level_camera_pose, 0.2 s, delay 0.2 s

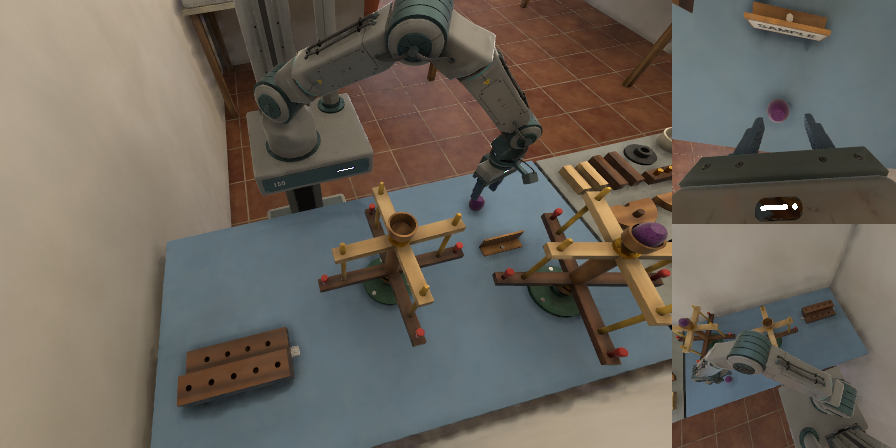R 396 701 544, 0 100 -1, -88 0 -47, 58. Base. Camera 799, -4 84 54, 100 5 0
R599675386500600499412500453058 B500500500

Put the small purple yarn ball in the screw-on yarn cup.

R601682388500600499412500452058
